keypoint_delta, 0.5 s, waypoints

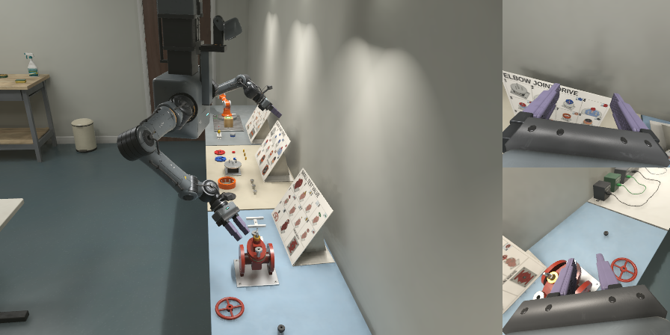R -10 817 1181, 65 61 -46, -58 0 -81, 38. L 172 647 2204, 75 64 16, 21 0 -98, 94. Base. Camera 1856, 1 42 91, 100 -3 0

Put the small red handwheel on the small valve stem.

R469546403499508516505508512 L500500499501501502499501502 B500500500
